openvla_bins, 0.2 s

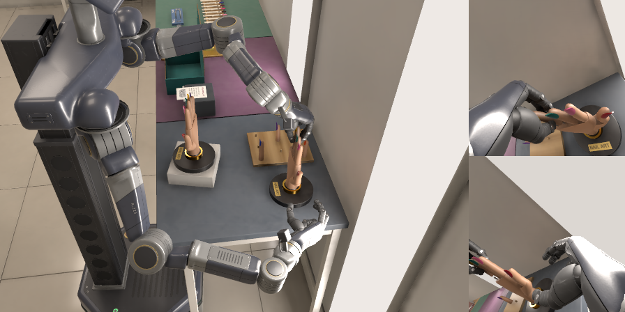R 192 139 1199, -6 -64 77, 100 -4 4, 55, tips 15 12 124, 24 82 126, 6 82 125, -10 41 66, -21 39 60. L 181 -52 1260, -1 65 76, -94 25 -23, 7, tips 15 -35 124, 24 -55 125, 7 -58 125, -11 -43 56, -22 -42 51. Base. Camera 1046, 0 -73 -69

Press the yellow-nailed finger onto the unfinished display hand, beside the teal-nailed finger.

128 128 128 128 128 128 146 128 128 128 128 128 128 128 128 128 128 128 128 128 128 128 127 130 127 124 120 121 0 128 128 128 128 128 128 128 128 128 128 128 128 128 128 128 128 128 128
